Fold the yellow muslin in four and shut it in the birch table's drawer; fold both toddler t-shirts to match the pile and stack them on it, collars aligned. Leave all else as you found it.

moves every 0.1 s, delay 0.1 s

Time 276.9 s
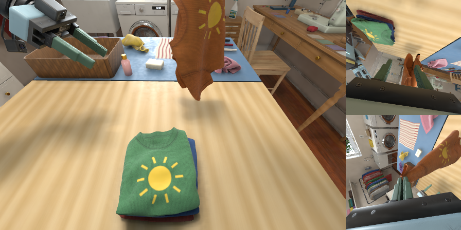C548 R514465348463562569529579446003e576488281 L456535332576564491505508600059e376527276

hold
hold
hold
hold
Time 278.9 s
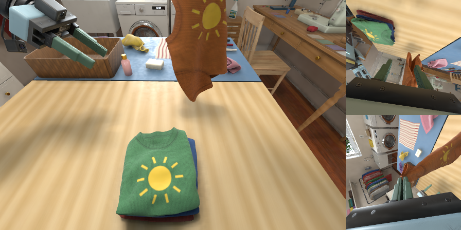C548 R514465348463562569529579446003e576488281 L456535332576564491505508600059e376527276

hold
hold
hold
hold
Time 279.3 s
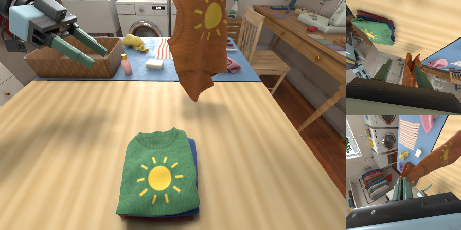C548 R514465348463562569529579446003e576488281 L456535332576564491505508600059e376527276

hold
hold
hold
L506504501501499498500
L512508501501499495500
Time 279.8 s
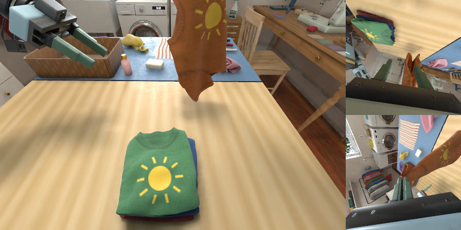C548 R514465348463562569529579446003e576489281 L456535332576564491505508600059e376527276

L515511502501499493500
L517512503501498492500
L520514502501498491500
L521515502501498490500
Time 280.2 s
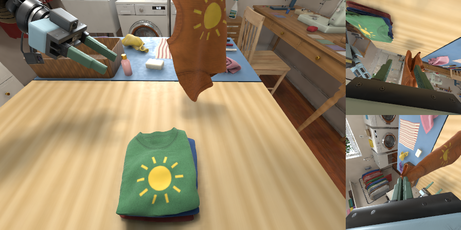C548 R514465348463562569529579446003e576488281 L463540333583556494504506600059e376533276

L522516503501498490500
L523516504501498490500
L525517503502498489500
L525517503502497488497
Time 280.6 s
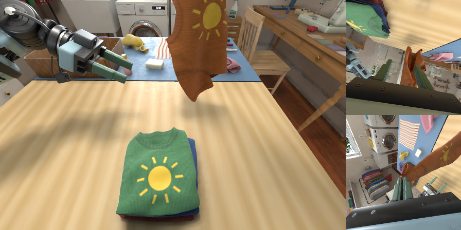C548 R514465348463562569529579446003e576488281 L473546334590543497502504600059e377541278

L525517503501497489500
L524517503501498489500
L523517503502498489500
L522517503502498490500
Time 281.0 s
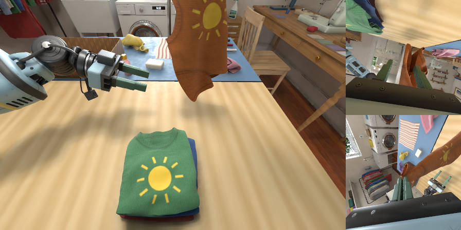C548 R514465348463562569529579446003e576488281 L483553336596529500499502600056e379549279

L521515503501498491500e510521503
L520514503501498491500e511521503
L517512502501498492500
L514511502501498493500
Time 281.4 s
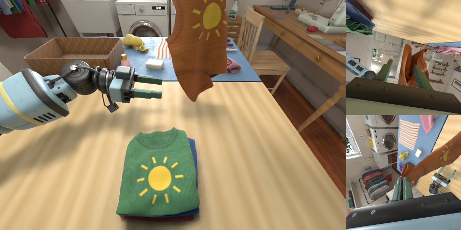C548 R514465348463562569529579446003e576488281 L492559337599515503497501600056e384559280

L512509501501499494500
L509507501500499495500
L505503501
hold
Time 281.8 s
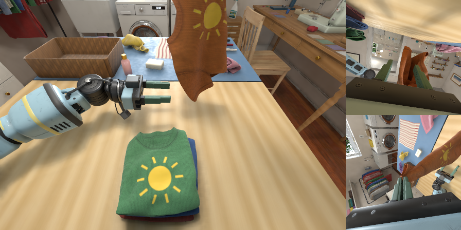C548 R514465348463562569529579446003e576488281 L497563338600505505495500600056e388567280

L500500500
hold
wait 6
L506500500500500500497
L513500500
